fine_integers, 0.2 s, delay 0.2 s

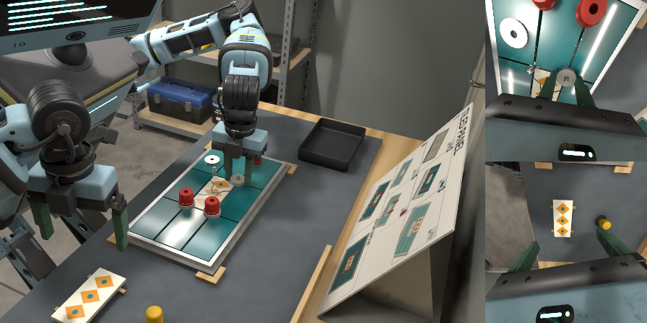R 442 -325 167, 1 0 -100, 96 27 1, 110. L 509 73 51, 0 0 -100, 100 9 0, 35. Base. Camera 874 -708 666, -34 76 -55, 90 44 4
44153,-32479,16678,18925,25033,110,11000,50909,7283,5055,-21136,-23219,-53,3464,0,0,0

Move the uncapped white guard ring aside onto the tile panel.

44166,-32474,16669,18925,25034,110,11000,52344,9442,9271,-21156,-23230,-57,2468,2,0,0
